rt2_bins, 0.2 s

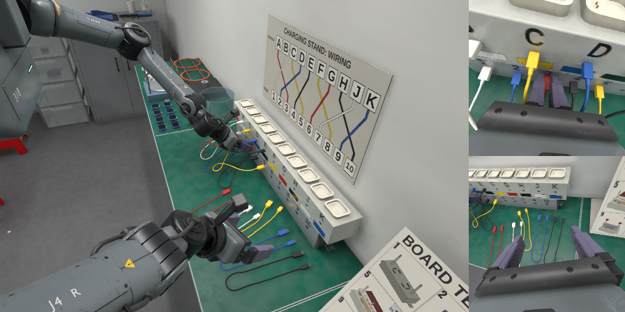R 460 -314 196, 72 27 -64, 35 -94 0, 94. L 655 168 54, 76 1 -65, 1 -100 0, 15. Base. Camera 294 -663 713, 27 74 -61, 94 -34 1

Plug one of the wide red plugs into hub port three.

0 128 128 128 128 128 128 0 128 128 128 128 128 128 255 128 128 128
